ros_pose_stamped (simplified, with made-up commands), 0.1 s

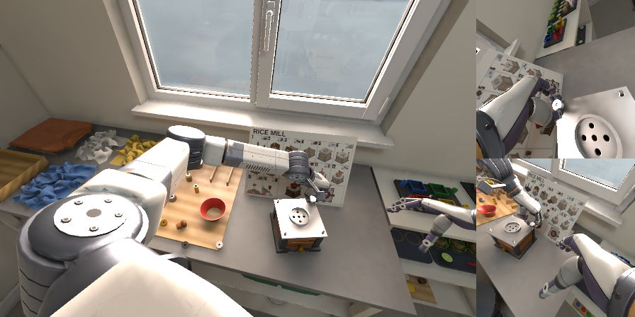R 632 -101 223, -34 26 -90, 61 79 0, 96, tips 15 -12 123, 21 106 124, 4 106 125, -13 107 122, -28 104 102. L 618 153 129, 0 1 -100, -90 44 1, 16, tips 15 -32 123, 24 -62 125, 6 -64 124, -10 -41 57, -22 -42 51. Base. Camera 111 56 753, 53 49 -69, 68 -74 0
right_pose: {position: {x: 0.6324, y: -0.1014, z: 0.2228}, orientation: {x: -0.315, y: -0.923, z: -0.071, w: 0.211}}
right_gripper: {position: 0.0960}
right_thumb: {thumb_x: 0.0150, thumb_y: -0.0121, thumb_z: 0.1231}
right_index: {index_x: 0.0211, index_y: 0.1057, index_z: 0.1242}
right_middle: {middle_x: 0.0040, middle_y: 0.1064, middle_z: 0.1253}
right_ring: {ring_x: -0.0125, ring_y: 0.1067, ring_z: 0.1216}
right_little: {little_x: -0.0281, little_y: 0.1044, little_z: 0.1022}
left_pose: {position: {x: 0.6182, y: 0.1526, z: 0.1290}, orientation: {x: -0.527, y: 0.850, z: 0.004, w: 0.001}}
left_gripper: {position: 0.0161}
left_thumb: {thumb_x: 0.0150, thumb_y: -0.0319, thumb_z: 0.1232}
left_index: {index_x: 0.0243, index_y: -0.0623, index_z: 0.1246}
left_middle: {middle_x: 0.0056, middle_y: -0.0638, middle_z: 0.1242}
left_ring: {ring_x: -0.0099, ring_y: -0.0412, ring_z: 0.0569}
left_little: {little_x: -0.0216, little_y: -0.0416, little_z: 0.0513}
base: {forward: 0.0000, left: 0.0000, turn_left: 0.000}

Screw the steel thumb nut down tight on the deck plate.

right_pose: {position: {x: 0.6321, y: -0.1018, z: 0.2231}, orientation: {x: -0.315, y: -0.923, z: -0.071, w: 0.211}}
right_thumb: {thumb_x: 0.0149, thumb_y: -0.0120, thumb_z: 0.1231}
right_index: {index_x: 0.0211, index_y: 0.1056, index_z: 0.1243}
right_ring: {ring_x: -0.0126, ring_y: 0.1067, ring_z: 0.1216}
right_little: {little_x: -0.0282, little_y: 0.1043, little_z: 0.1022}
left_pose: {position: {x: 0.6193, y: 0.1534, z: 0.1290}, orientation: {x: -0.383, y: 0.924, z: 0.004, w: -0.001}}
left_gripper: {position: 0.0013}
left_thumb: {thumb_x: 0.0155, thumb_y: -0.0494, thumb_z: 0.1172}
left_index: {index_x: 0.0224, index_y: -0.0533, index_z: 0.1215}
left_middle: {middle_x: 0.0056, middle_y: -0.0547, middle_z: 0.1207}
left_ring: {ring_x: -0.0103, ring_y: -0.0421, ring_z: 0.0559}
left_little: {little_x: -0.0211, little_y: -0.0411, little_z: 0.0517}
base: {forward: 0.0001, left: -0.0001, turn_left: 0.000}
